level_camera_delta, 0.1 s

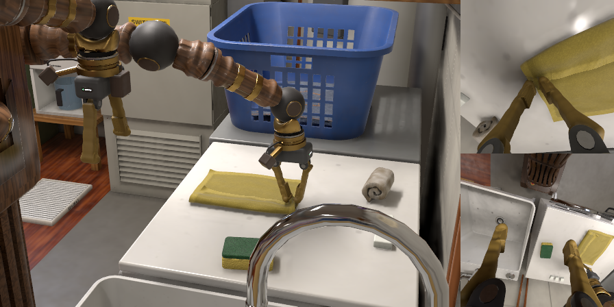R -207 400 924, 0 100 0, 28 0 96, 100. L 131 641 1175, 8 100 -4, -91 9 41, 7. Camera 670, 0 42 91, 100 1 0

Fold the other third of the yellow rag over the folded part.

R500500500500500500500 L500499507500495500498
